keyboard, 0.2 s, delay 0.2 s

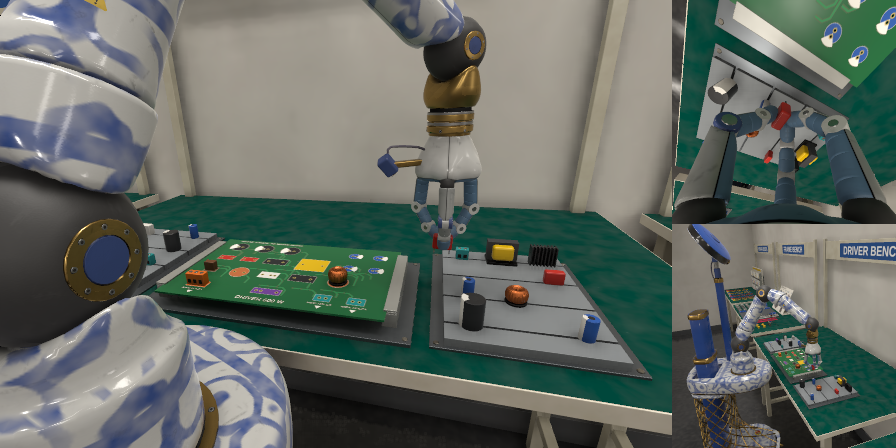R 153 195 486, 2 100 0, 27 -1 96, 6, tips 0 -16 146, 6 7 142, -4 7 141. Base. Camera 299, -1 33 94, 100 4 0

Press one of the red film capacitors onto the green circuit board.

> a55 w18 z25
